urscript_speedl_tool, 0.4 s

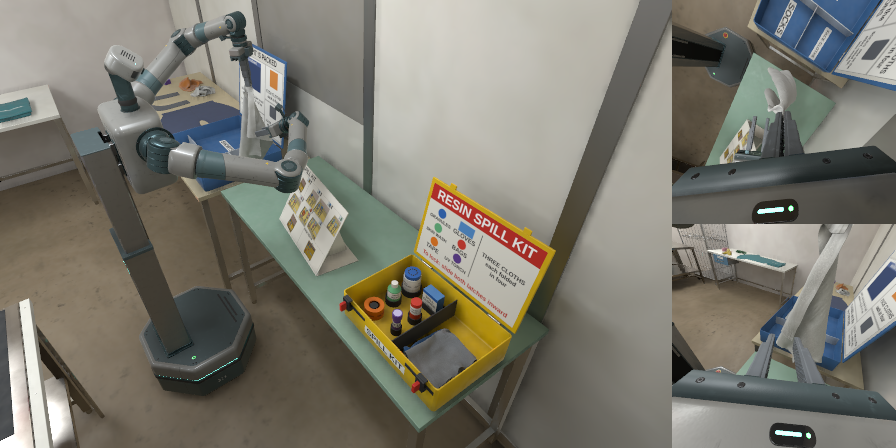R -374 890 1793, -74 42 53, 59 0 81, 34. L -420 703 1904, 5 100 -1, 30 -1 95, 3. Base. Camera 2094, -2 63 78, 100 4 0

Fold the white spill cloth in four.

speedl(in_tool([0.004, 0.007, 0.006, 0.04, 0.02, -0.02]), a=5) # right
rq_move(187) # right
speedl(in_tool([-0.001, 0.000, -0.003, 0.01, 0.00, 0.08]), a=5) # left
rq_move(243) # left
set_base([0.000, 0.000, 0.000])
